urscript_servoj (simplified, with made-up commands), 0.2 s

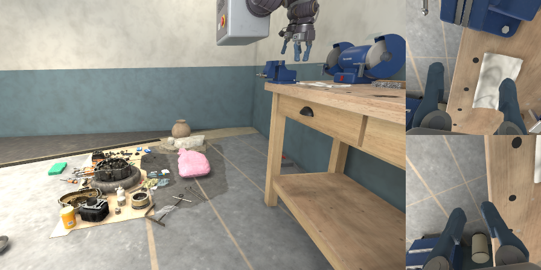R joints 157 -5 35 140 10 -19 -66, 239 -97 1005, 0 -1 -100, 99 12 0, 20. L joints 133 28 61 126 63 -26 95, 309 136 1045, 0 0 -100, 100 1 0, 72. Torso joints 529. Base. Camera -245 -980 969, 8 95 -30, 100 -9 -2
right: servoj([2.7441, -0.0864, 0.6177, 2.4373, 0.1727, -0.3289, -1.1432])
right: rq_move(183)
left: servoj([2.3231, 0.4903, 1.0685, 2.1998, 1.0975, -0.4583, 1.6591])
left: rq_move(0)
set_torso([0.529])
set_base([0.000, 0.000, 0.0000])

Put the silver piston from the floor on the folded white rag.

right: servoj([2.7445, -0.0868, 0.6207, 2.4414, 0.1720, -0.3267, -1.1393])
left: servoj([2.3229, 0.4921, 1.0695, 2.2060, 1.0971, -0.4579, 1.6637])
set_base([-0.006, 0.001, 0.0000])
